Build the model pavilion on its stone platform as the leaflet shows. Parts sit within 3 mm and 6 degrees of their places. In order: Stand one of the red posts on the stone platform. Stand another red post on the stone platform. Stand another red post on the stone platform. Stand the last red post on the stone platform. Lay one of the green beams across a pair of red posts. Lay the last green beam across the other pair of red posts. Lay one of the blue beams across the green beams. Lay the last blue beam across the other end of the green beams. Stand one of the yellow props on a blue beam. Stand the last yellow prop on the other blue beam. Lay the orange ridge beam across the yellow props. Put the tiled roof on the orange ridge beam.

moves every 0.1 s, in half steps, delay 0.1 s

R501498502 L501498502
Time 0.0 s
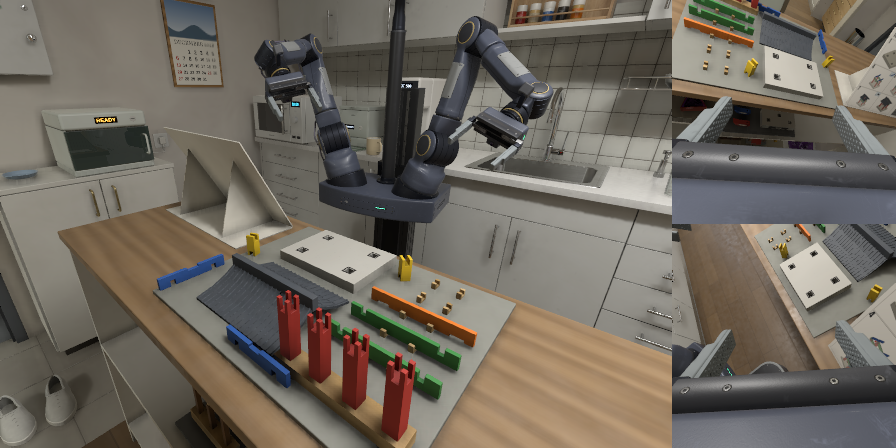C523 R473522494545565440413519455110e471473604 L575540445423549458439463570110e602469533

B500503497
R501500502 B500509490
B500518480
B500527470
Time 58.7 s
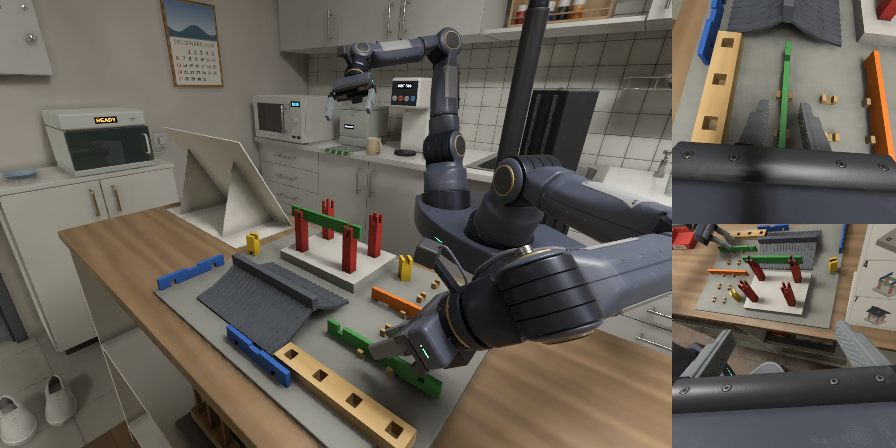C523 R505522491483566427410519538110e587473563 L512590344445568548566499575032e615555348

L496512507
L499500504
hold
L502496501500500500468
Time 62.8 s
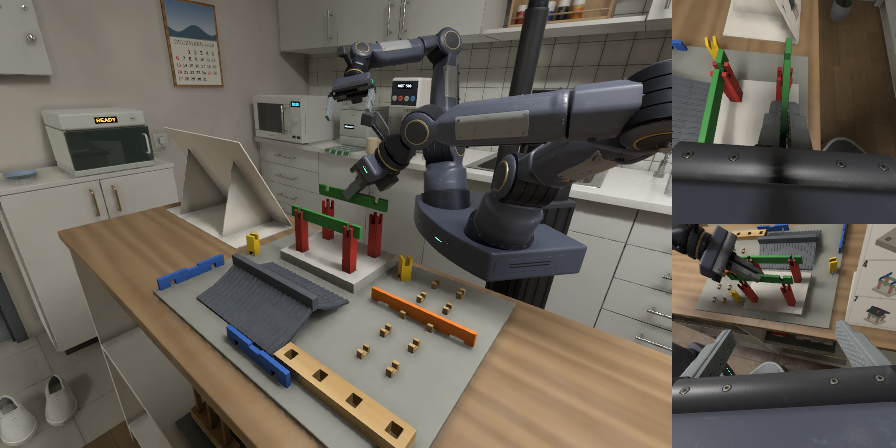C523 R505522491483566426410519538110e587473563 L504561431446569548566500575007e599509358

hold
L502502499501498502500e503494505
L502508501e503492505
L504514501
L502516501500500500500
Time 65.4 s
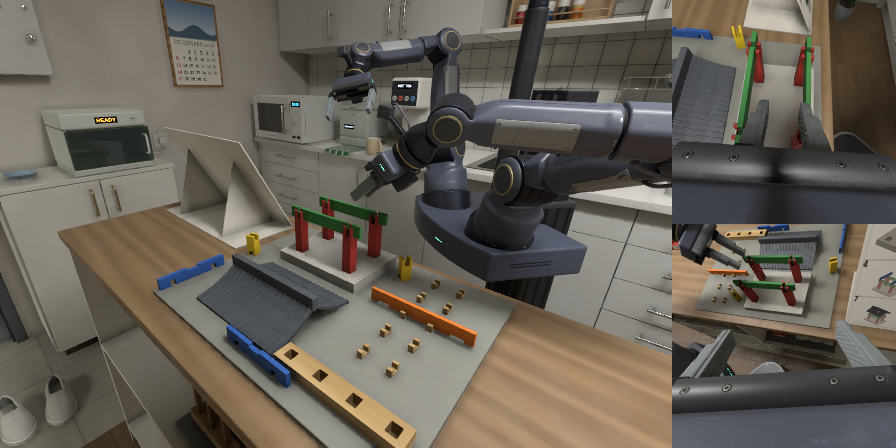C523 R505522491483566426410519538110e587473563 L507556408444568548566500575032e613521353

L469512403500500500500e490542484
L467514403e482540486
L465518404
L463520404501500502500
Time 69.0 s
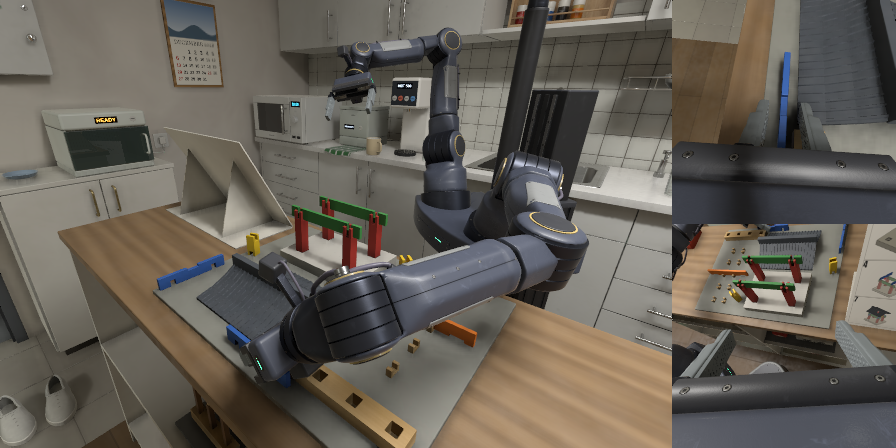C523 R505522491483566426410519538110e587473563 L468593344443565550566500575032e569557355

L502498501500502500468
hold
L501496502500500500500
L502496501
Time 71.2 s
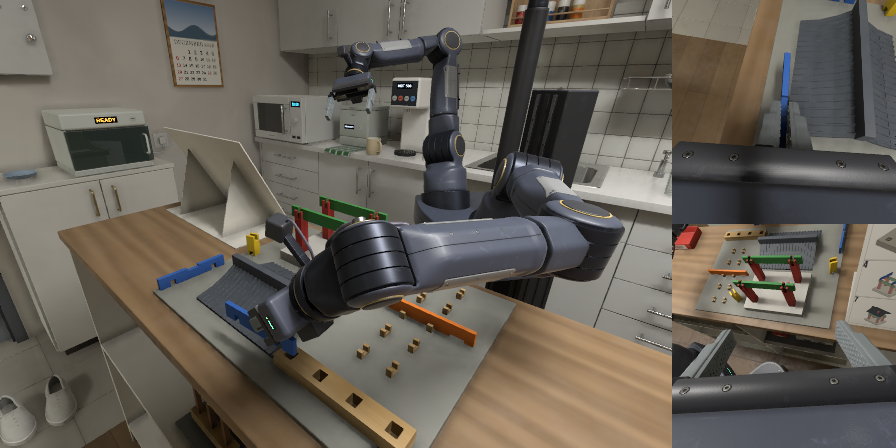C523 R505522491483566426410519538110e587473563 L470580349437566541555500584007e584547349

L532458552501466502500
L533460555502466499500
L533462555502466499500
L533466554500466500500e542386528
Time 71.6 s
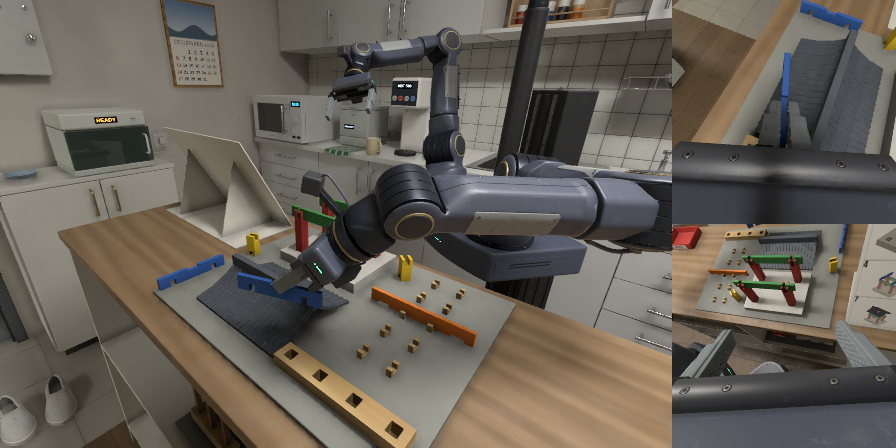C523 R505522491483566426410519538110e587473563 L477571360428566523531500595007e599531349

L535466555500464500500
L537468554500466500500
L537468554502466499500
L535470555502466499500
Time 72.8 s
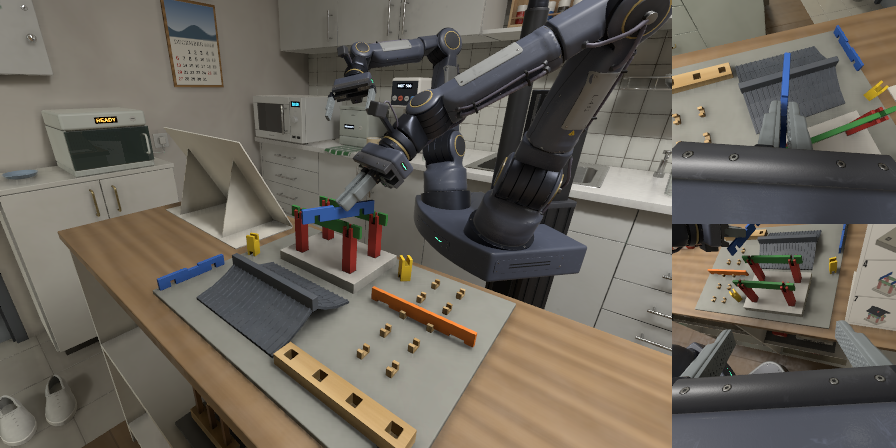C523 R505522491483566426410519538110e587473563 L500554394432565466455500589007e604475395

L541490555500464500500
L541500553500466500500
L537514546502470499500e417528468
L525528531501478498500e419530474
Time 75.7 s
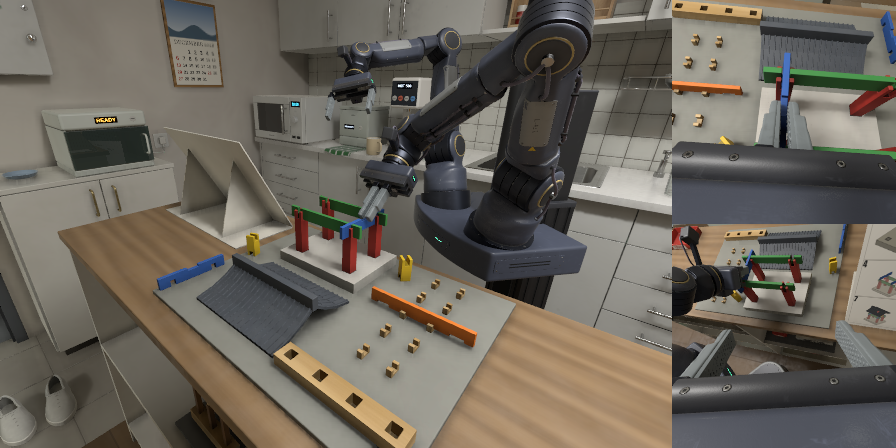C523 R505522491483565426410519538110e587473563 L512567410450565443425500566007e575486386

hold
L502500499502500499516
hold
hold
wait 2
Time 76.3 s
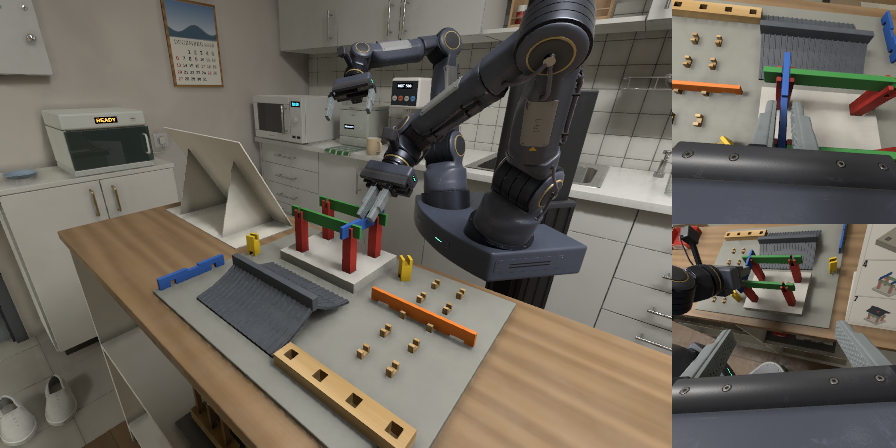C523 R505522491483566426410519538110e587473563 L512567410450566444425500566022e575486386

hold
L508486508
L520466520498500501500
L524450521498500501509e535478514
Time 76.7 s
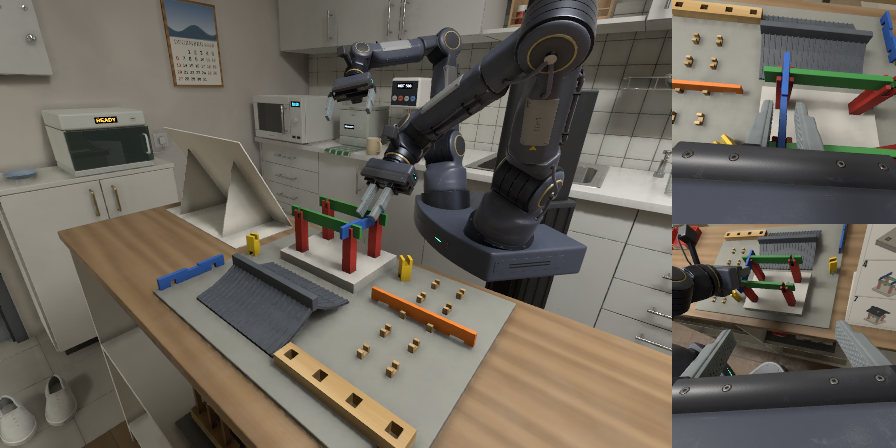C523 R505522491483566426410519538110e587473563 L513564412450565443425500566023e577484388

L520442507
L488458485501498498500
L442486469503500497500
L410508465
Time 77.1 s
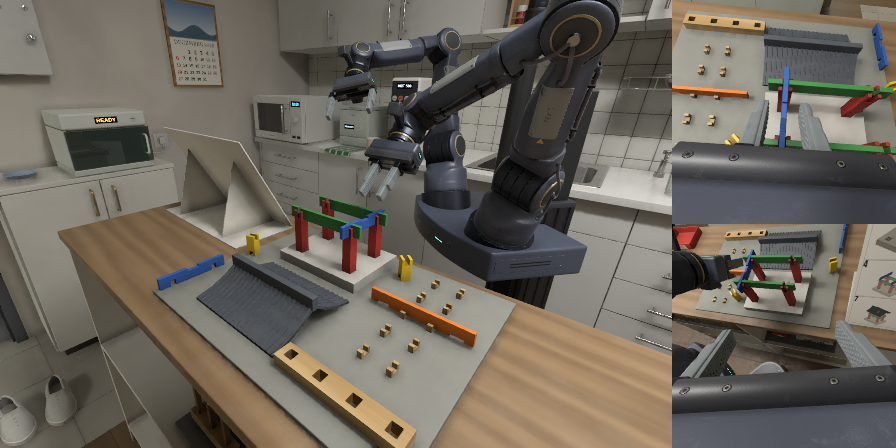C523 R505522491483565426410519538110e587473563 L510556410451567444425500566032e583482388

L399518470502500499500e427548474
L399522479503500497500e420552477
L398524483e422552487
L399524487502500499500e425552497
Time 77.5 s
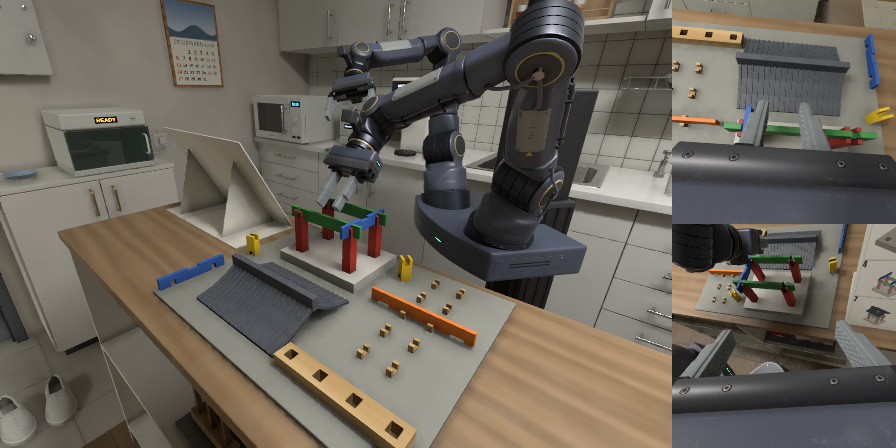C523 R505522491483566426410519538110e587473563 L487560404453569445425501566032e566493384

L399526491502500499500e427554505
L399526493502500499500e428554510
L400528497504502499500e430556518
L399530499e432558524
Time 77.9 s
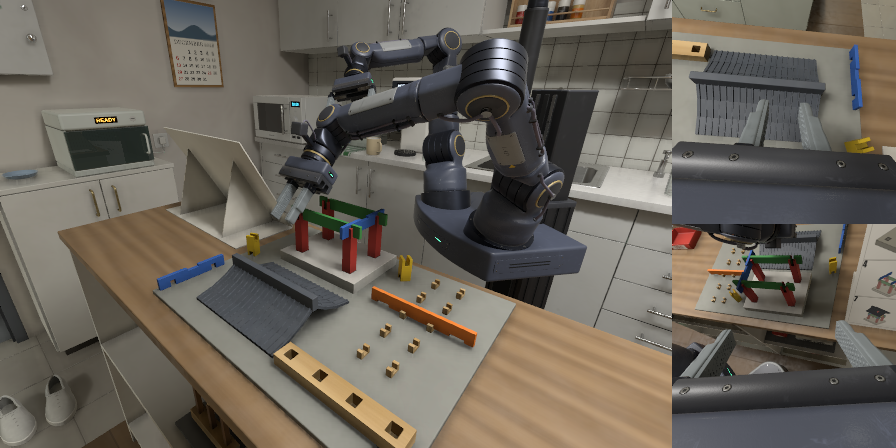C523 R505522491483566426410519538110e587473563 L464566402454571447425500566032e551505386

L399530501502500499500
L400530505502500499500
L397534510502502499500
L403536515502502499500
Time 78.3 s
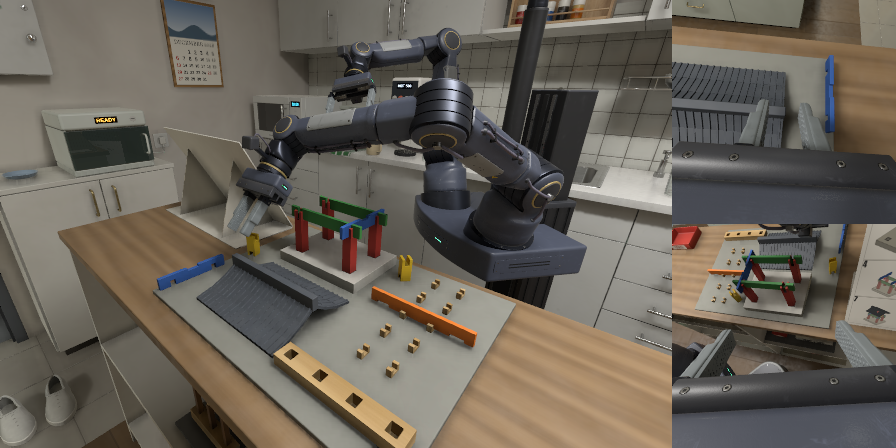C523 R505522491483566426410519538110e587473563 L442574402455573448425500566032e536518395

L410536521502500499500
L430532524502500499500
L450530523
L473520517
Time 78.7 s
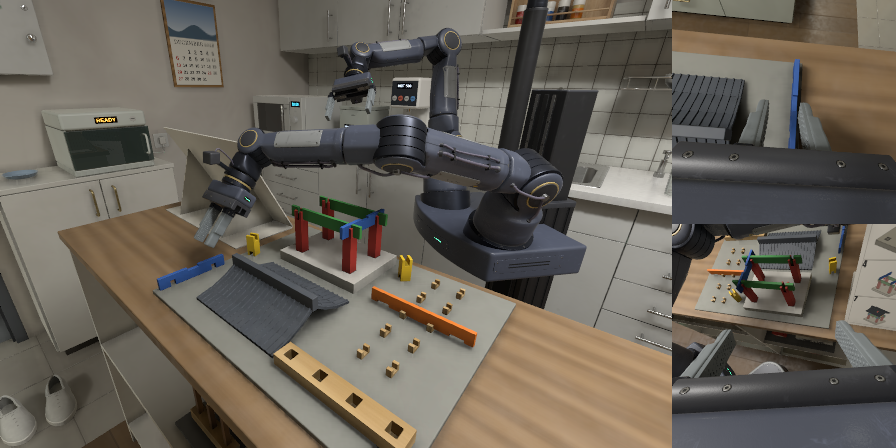C523 R505522491483566426410519538110e588473563 L426581406457575450424500566032e525531410

L492508508
hold
hold
hold
L496516493
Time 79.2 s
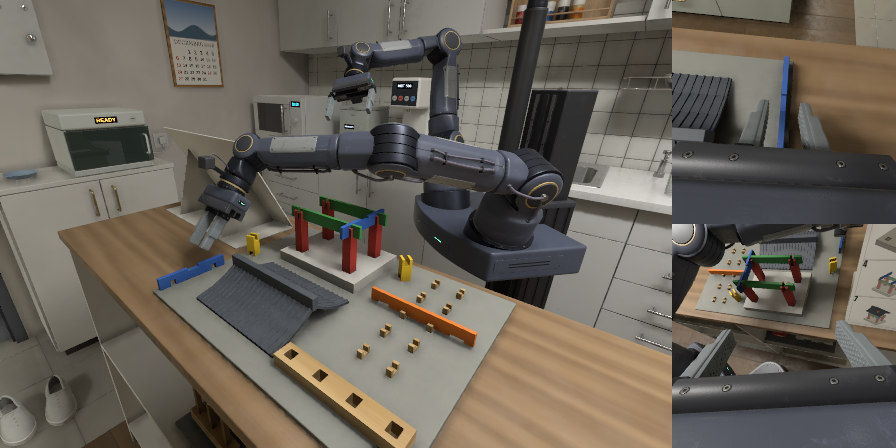C523 R505522491483565426410519538110e588473563 L424582407456574449425500566032e524533412

L490532486
L487544481
L484546479
L487538483
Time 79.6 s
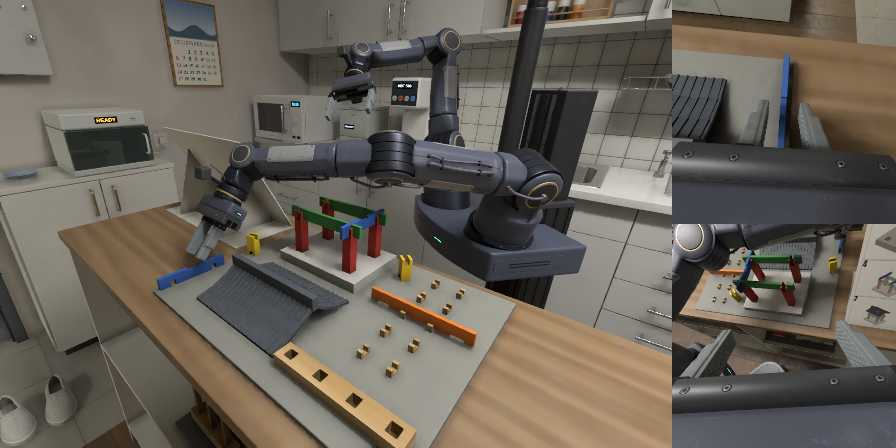C523 R505522491483566426410519538110e587473563 L422590404456574450425500566032e523540414

L491526488
L496512493
L501502498
hold
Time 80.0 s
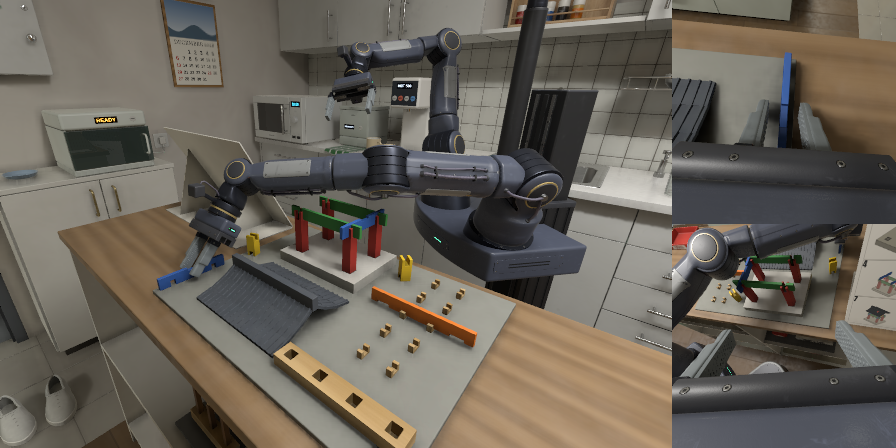C523 R505522491483565426410519538110e588473563 L419595402456574449425500566032e522543416

L504498499500500500468
hold
hold
hold
hold
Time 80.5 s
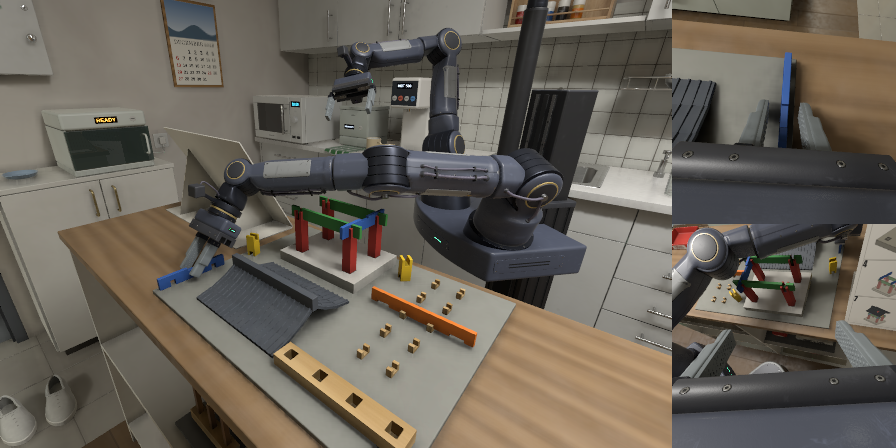C523 R505522491483565426410519538110e588473563 L420595402456574450425500566025e522543415

hold
hold
hold
L502496499
L502486499
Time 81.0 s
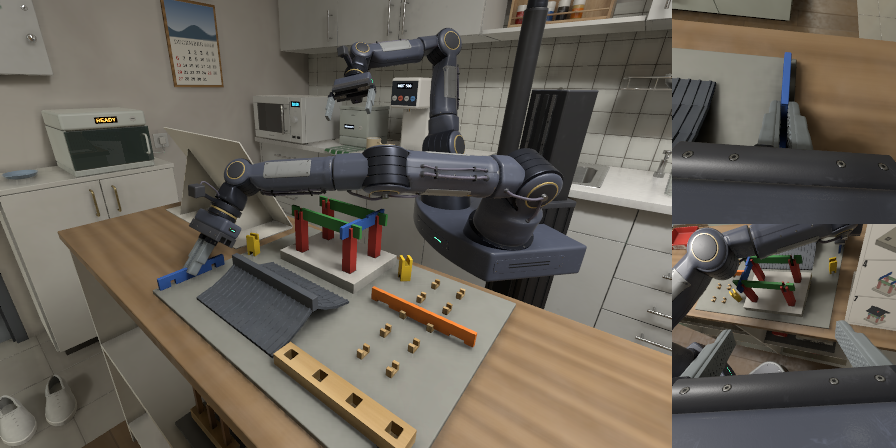C523 R505522491483565426410519538110e587473563 L420595402456574449425500566007e522543415

L502476499
L502468499
L504470501
L504478501
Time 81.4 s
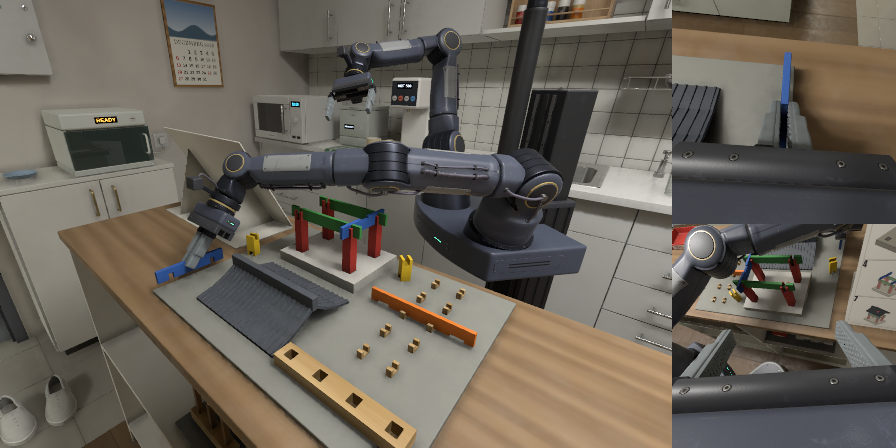C523 R505522491483565426410519538110e587473563 L419590402456574450425500566007e522541416

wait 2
L502500499
hold
L504496501
L509478504
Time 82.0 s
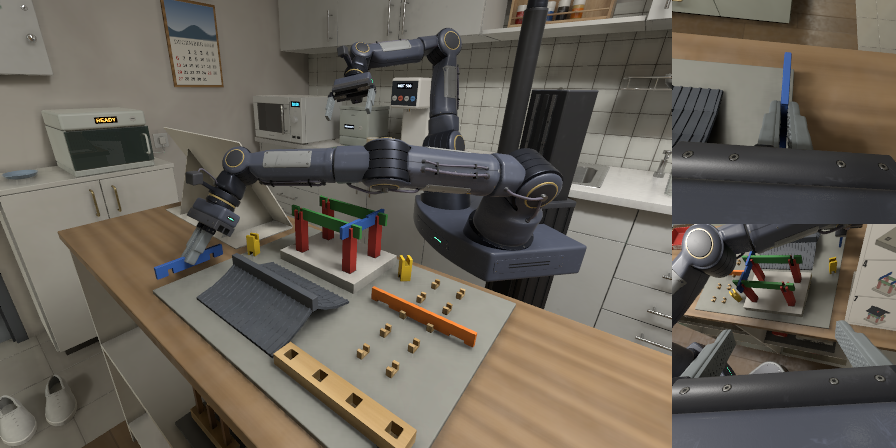C523 R505522491483565426410519538110e587473563 L420589402456574450425500566007e522540416

L518458506
L537442513
L555438521
L569438526
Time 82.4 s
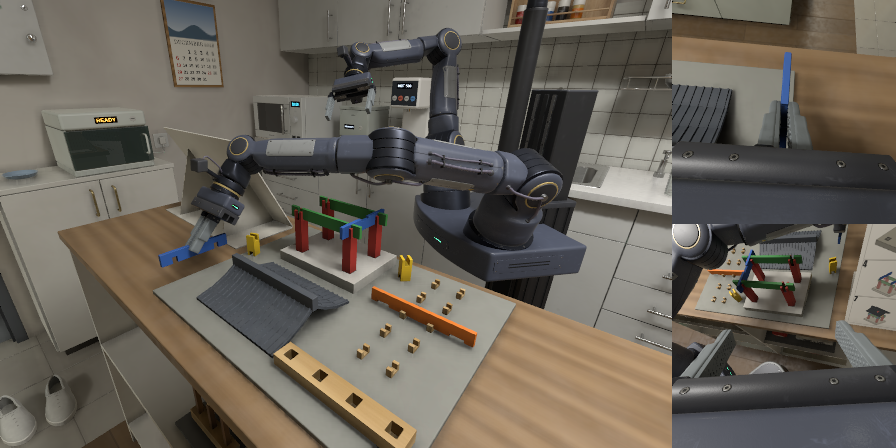C523 R505522491483565426410519538110e588473563 L423581404456574449425500566007e525532411

L576440532
L581444535
L585448534
L588452535
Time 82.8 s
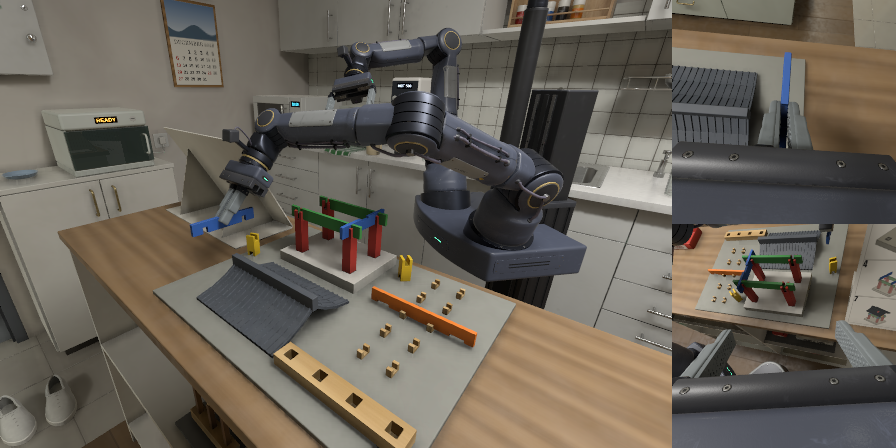C523 R505522491483565426410519538110e587473563 L439568411455574450425500566007e533517402

L586456538e536456480
L589460539
L590464537
L591470538
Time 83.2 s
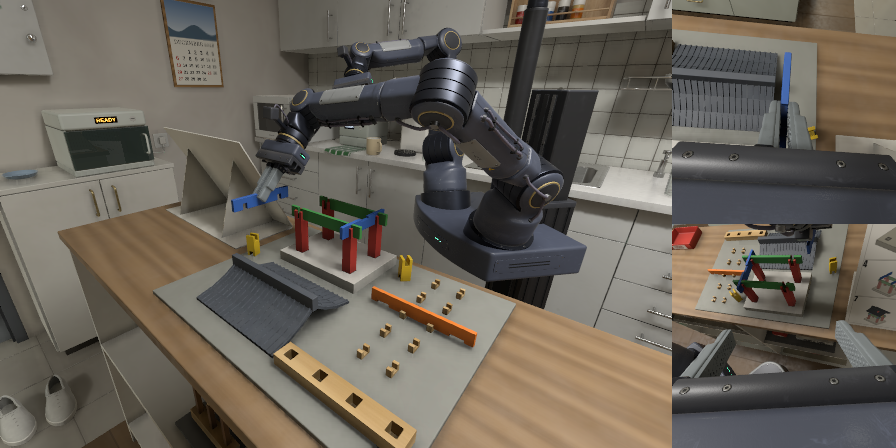C523 R505522491483565426410519538110e587473563 L460558420455574450425500566007e545503396

L591478540
L586494538
L577512534
L551528522e501502498
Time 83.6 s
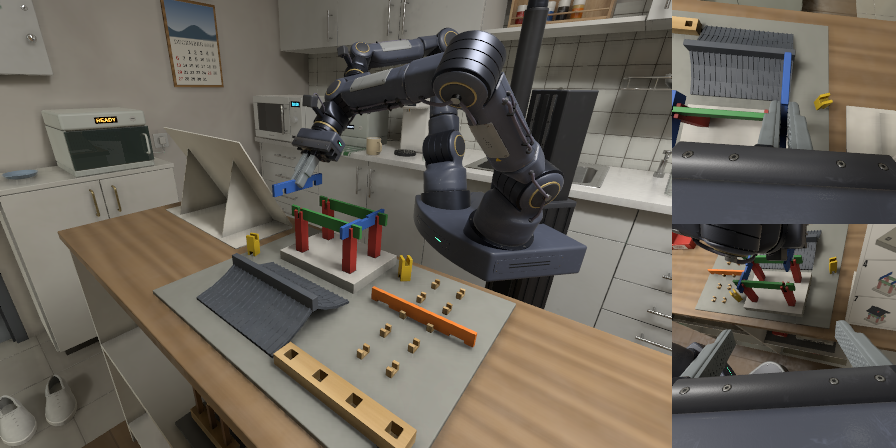C523 R505522491483565426410519538110e587473563 L477554427455574449425500566007e550497396

L523536509
L506526500
hold
hold
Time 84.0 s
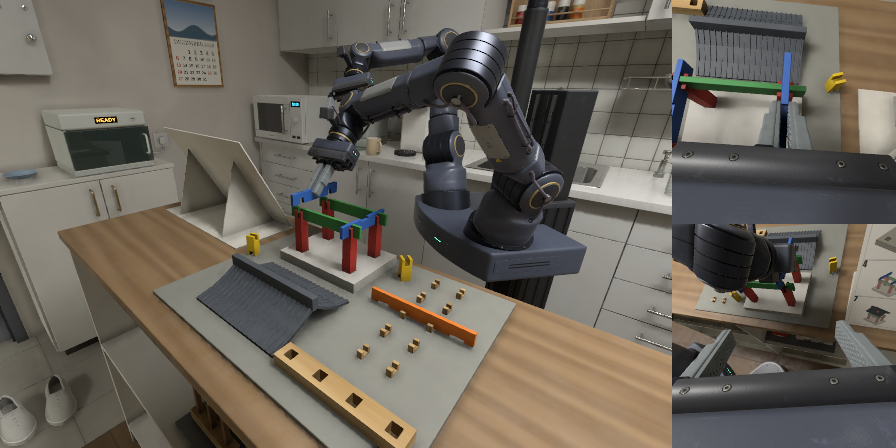C523 R505522491483566426410519538110e587473563 L484561430456574449425500566007e550498395

hold
L501502502
L499504502
L500508500
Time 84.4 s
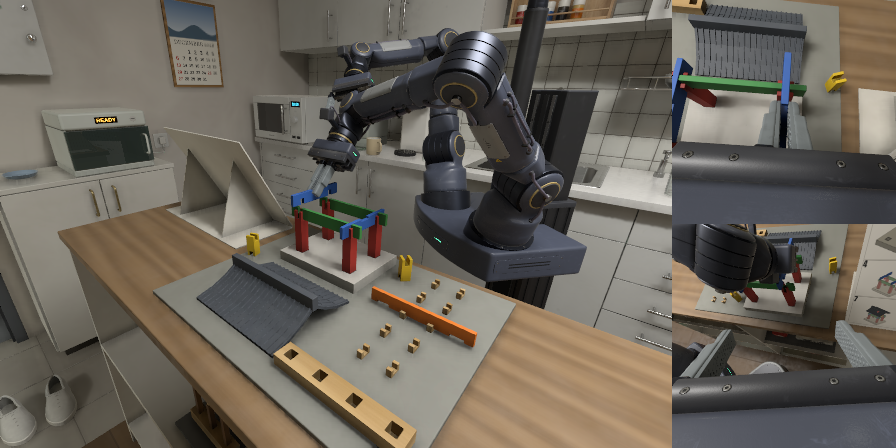C523 R505522491483565426410519538110e587473563 L483561430456574449425500566007e549498396

L502514499500502500500
L502518499
L502518499
L502518501
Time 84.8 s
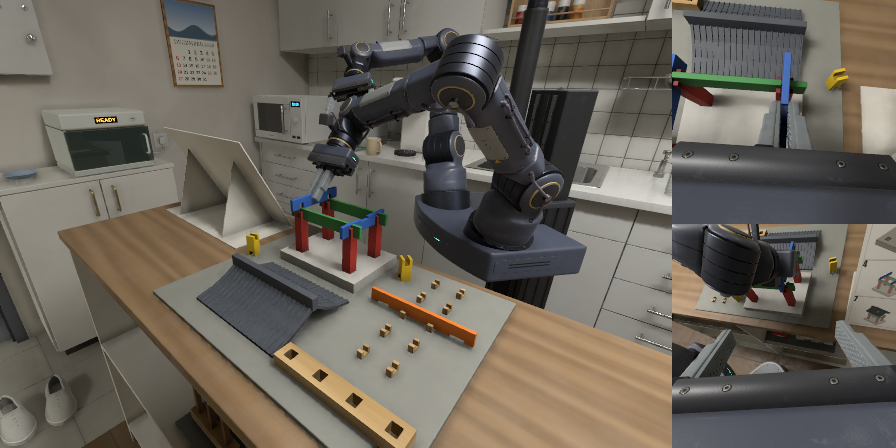C523 R505522491483566426410519538110e587473563 L483565430456574450425500566007e548500395

L502516501
L502516499
L502514499
L502508499
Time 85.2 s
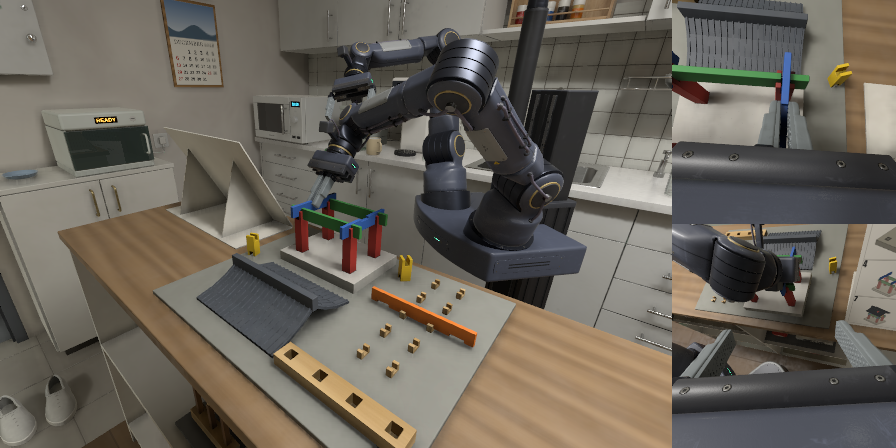C523 R505522491483565426410519538110e587473563 L483569430456574450425500566007e547501396

L502502499
hold
hold
L502498499500500500516
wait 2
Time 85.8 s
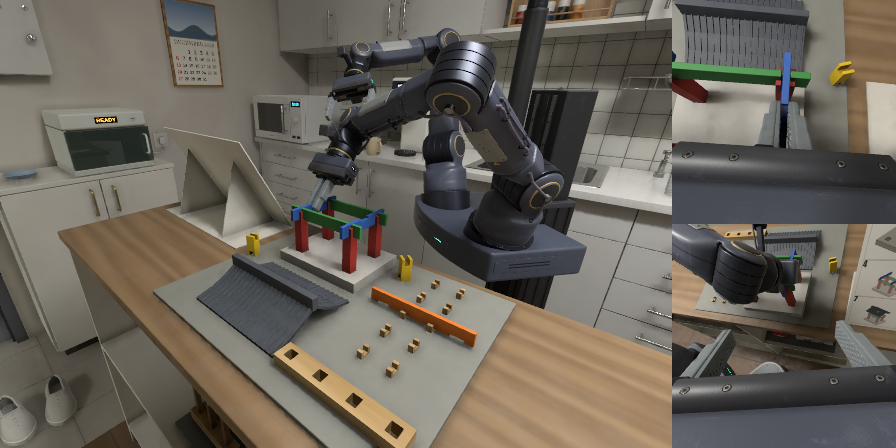C523 R505522491483565426410519538110e587473563 L483569430456574450425500566007e547501396

hold
hold
hold
L508488506
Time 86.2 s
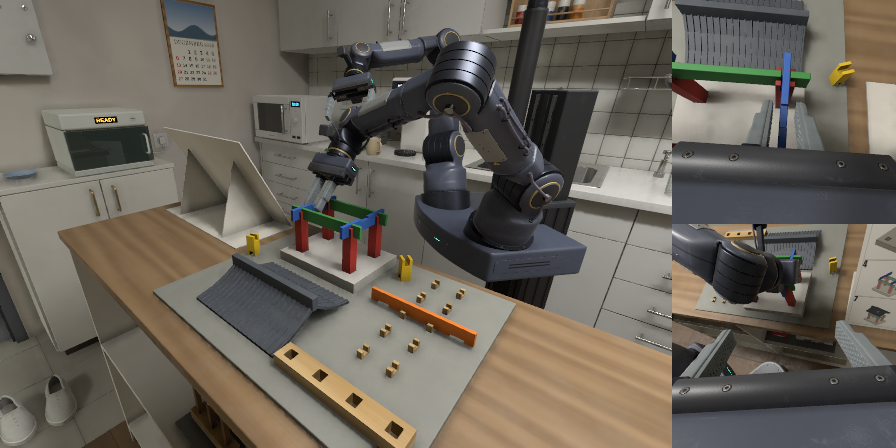C523 R505522491483565426410519538110e587473563 L483569430456574450425500566023e547501396

L517466516
L524446527500502500523
L525434531501508498500e519476508
L510446522500516494500
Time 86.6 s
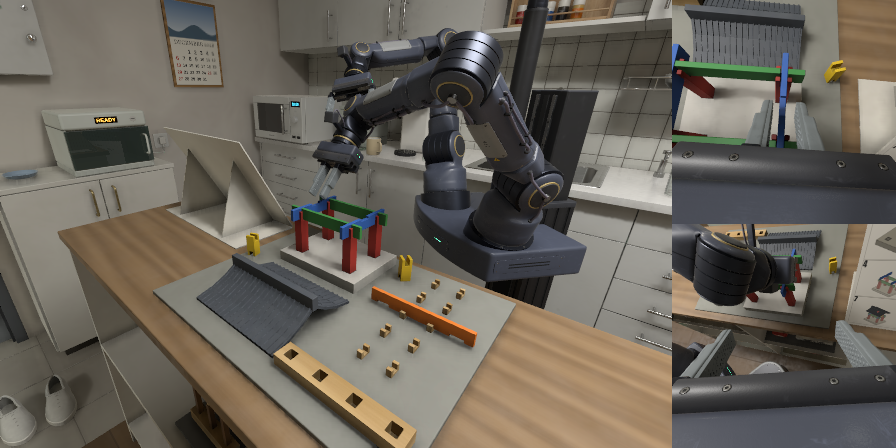C523 R505522491483565426410519538110e587473563 L487559436455575451427501568031e550497397

L486466508502524491500
L468486496503530489500
L460496490503534489500
L460502490503534489500
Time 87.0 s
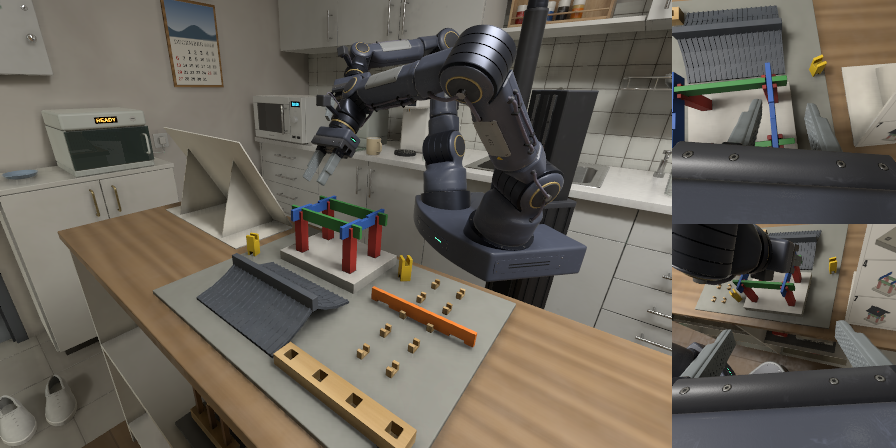C523 R505522491483565426410519538110e587473563 L482555436452579461441504581046e552496395

L462506489503534489500
L464506489503534489500
L464508489503532489500
L462512489503532489500
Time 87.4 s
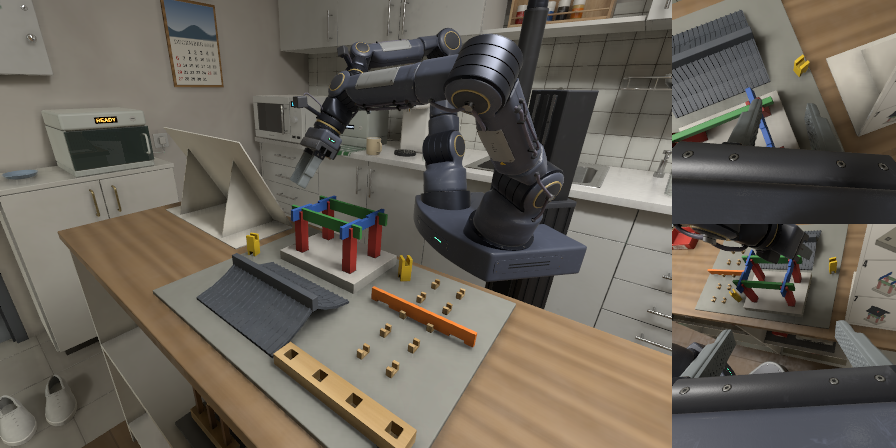C523 R505522491483565426410519538110e587473563 L474556434452584476464506593046e553500389

L462514489501534489500e484536479
L464514489501534489500e481540482
L463518487503534489500
L464520489503534489500
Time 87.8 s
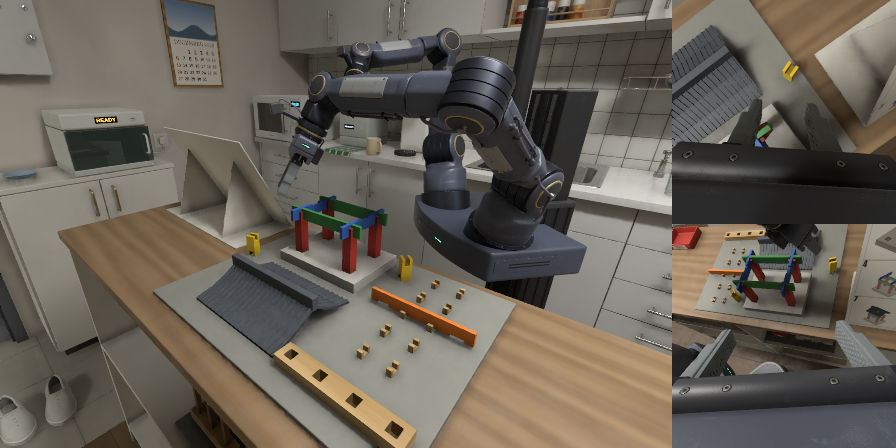C523 R505522491483566426410519538110e587473563 L464560431456589491493506600046e548509384

L466520490503532489500
L467522492503532489500
L469526492501534489500
L471532493501534489500
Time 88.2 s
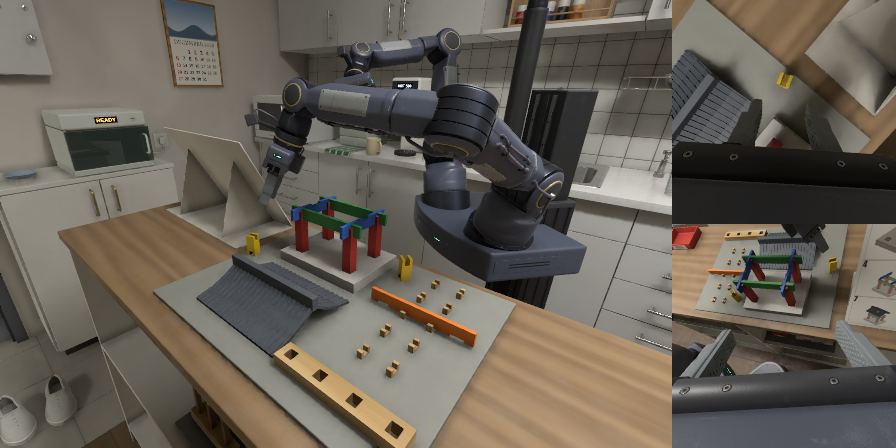C523 R505522491483566426410519538110e587473563 L456566429463593503518504598046e543518384

L476536496501532489500
L483536498502524491500
L488534501503518495500
L494524502501510498500
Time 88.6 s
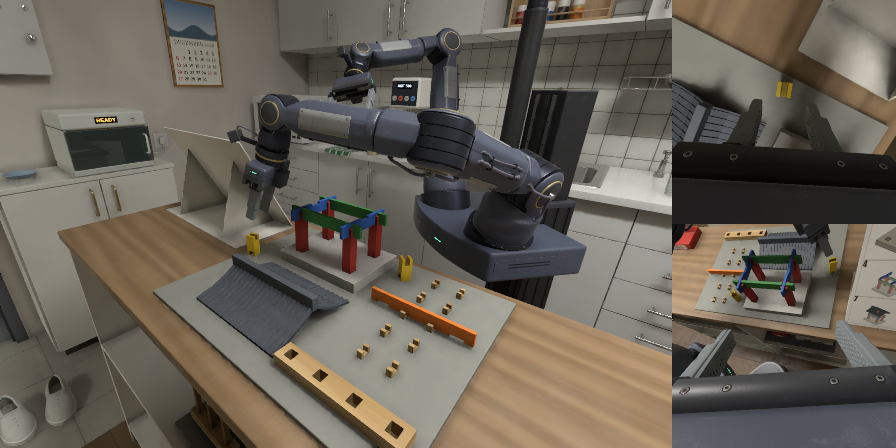C523 R505522491483566426410519538110e587473563 L452573428471595511536500593046e539524386

hold
L502500499
hold
hold
L498512501
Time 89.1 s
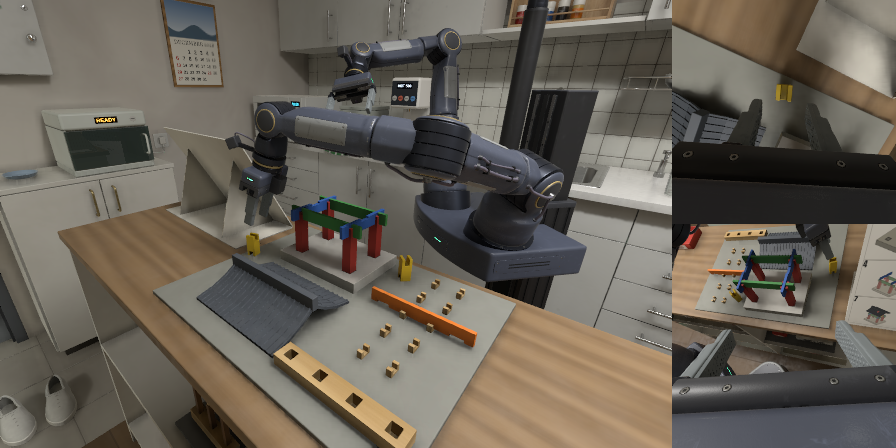C523 R505522491483565426410519538110e587473563 L451575428472595512538500592046e537527386

L493528504
L491542506500502500500
L489546507
L489546505
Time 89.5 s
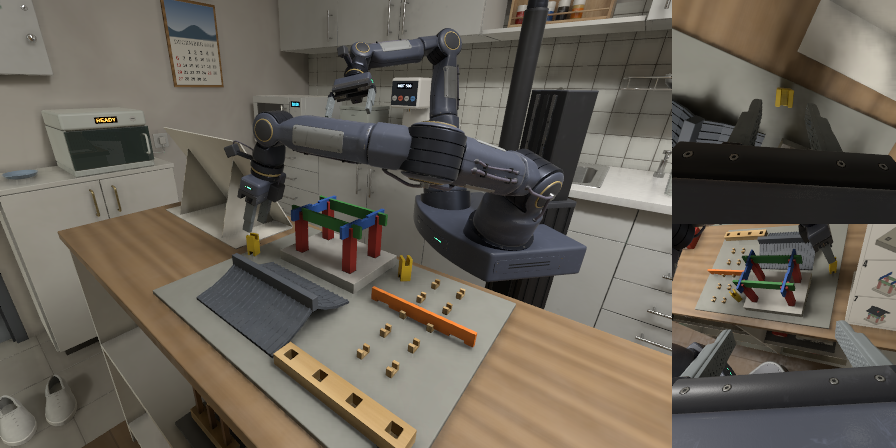C523 R505522491483566426410519538110e587473563 L449582429472595512539500592046e535531387

L491542504
L493534504
L495522503
L499510502
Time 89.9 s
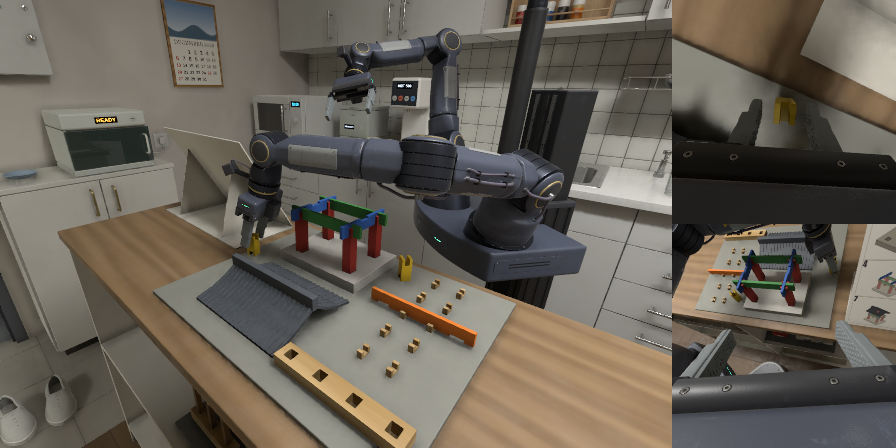C523 R505522491483566426410519538110e587473563 L447591430472595512539500592046e533535388

hold
L502498499
L502498499500500500460
L502498499500500500460
L502498501500500500460
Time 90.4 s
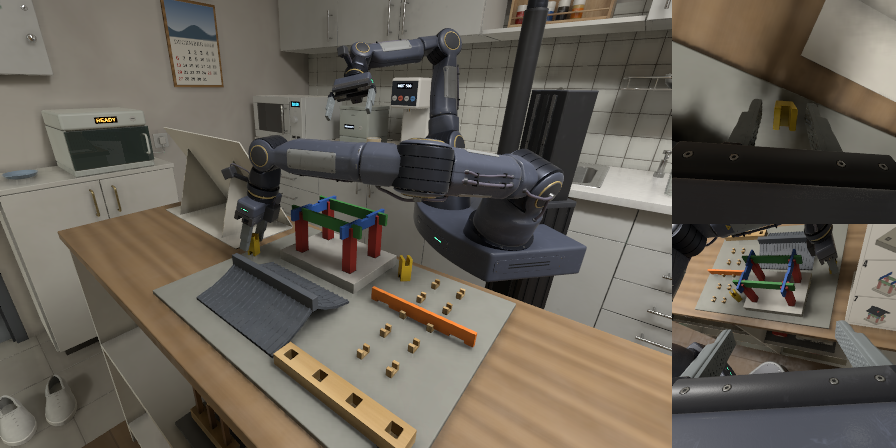C523 R505522491483565426410519538110e587473563 L446592430472595512539500592046e533535389

hold
L502498499500500500466
hold
hold
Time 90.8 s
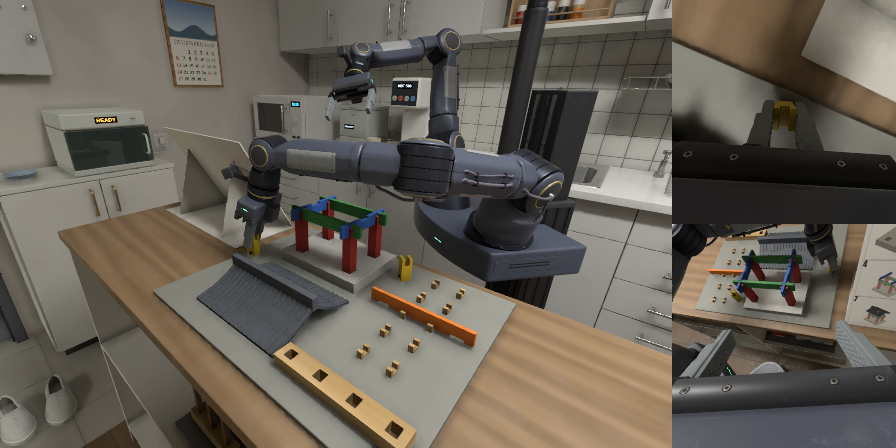C523 R505522491483566426410519538110e587473563 L446592430472595512539500592021e533535389

hold
L502492501
L502482501
L502472499
L502468499
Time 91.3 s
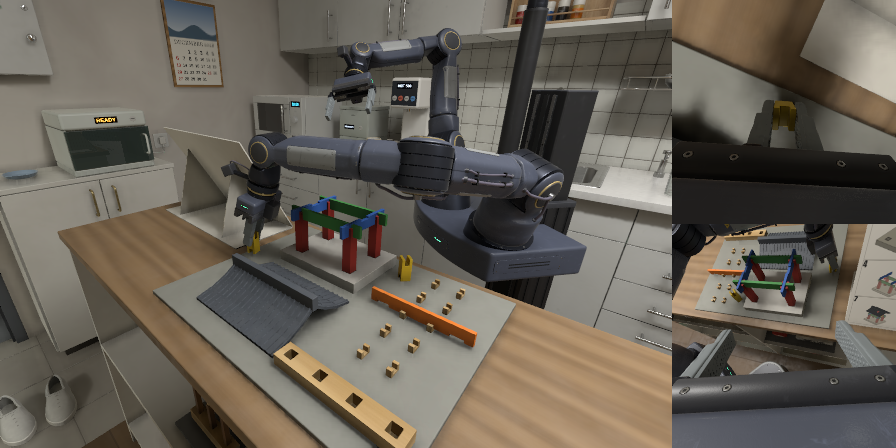C523 R505522491483566426410519538110e587473563 L446589430472595512539500592021e534534389

L502474499
L502486499
hold
hold
